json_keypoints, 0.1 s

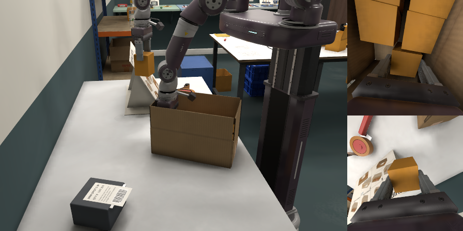R 456 -264 1058, 0 0 -100, 71 71 0, 65. L 473 30 852, -1 0 -100, 71 71 -1, 72. Base. Camera 892 973 1397, -38 -82 -43, -91 42 -1
{"right": {"points": [455.7, -263.7, 1178.4, 425.9, -293.9, 1058.4, 485.7, -234.2, 1058.3]}, "left": {"points": [474.3, 29.5, 971.6, 505.2, 62.1, 851.3, 440.5, -2.8, 851.9]}, "base": [0.0, 0.0, 0.000]}

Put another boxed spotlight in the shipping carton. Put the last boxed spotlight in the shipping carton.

{"right": {"points": [455.4, -263.6, 1179.3, 428.5, -291.1, 1059.4, 482.7, -236.9, 1059.2]}, "left": {"points": [474.5, 28.9, 1021.3, 505.6, 61.5, 901.0, 440.9, -3.4, 901.5]}, "base": [0.0, 0.1, 0.000]}
